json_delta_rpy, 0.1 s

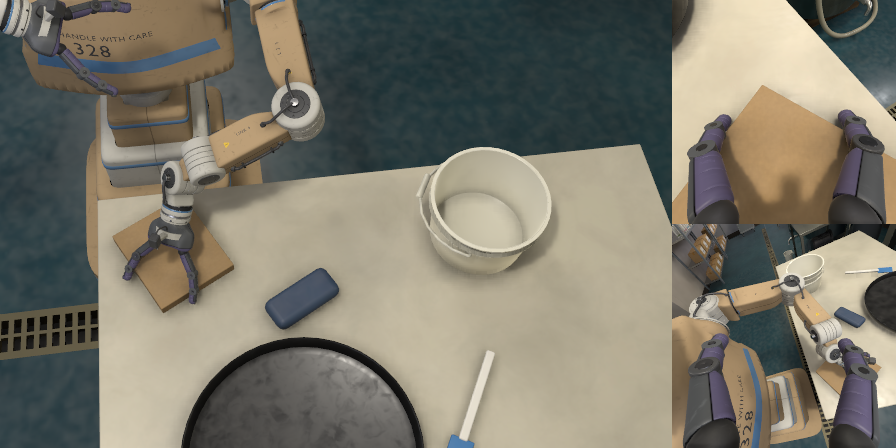R 280 17 463, 2 84 -55, 92 -22 -31, 126, tips 0 -74 146, 0 74 147. L 518 13 19, 61 -32 -73, -47 -88 0, 126, tips 0 72 146, 0 -72 146. Camera 1212 210 1529, -46 10 -88, 14 99 4

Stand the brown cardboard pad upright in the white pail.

{"left": {"position": {"x": -16.5, "y": 9.3, "z": -0.3}, "rotation": {"roll": -0.1, "pitch": -0.3, "yaw": -1.8}}}
